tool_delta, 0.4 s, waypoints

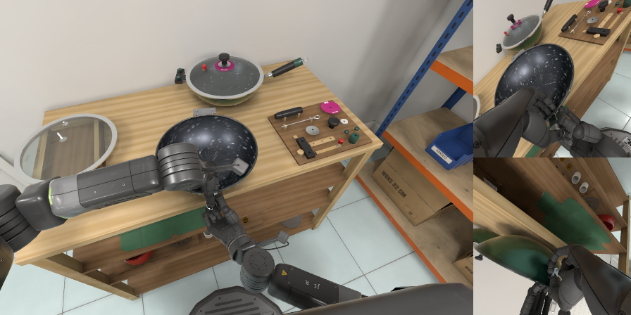R -56 561 314, -42 -42 81, -30 90 31, 0, tips 12 38 106, 25 53 108, 7 44 75, -10 41 67, -21 40 60. L -62 541 297, 10 97 -21, 0 -21 -98, 35, tips 14 -21 124, 21 -74 125, 4 -69 125, -13 -69 121, -28 -70 109. Base. Head -10 52. Camera 632, 0 79 61, 100 0 0

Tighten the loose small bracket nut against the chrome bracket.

R498500500500500500500t505502498i497498498m500500500r500500500l500500500 L501500502499500500485t501492499i500503500m499503499r500501499l500500500 B500499500 E499499
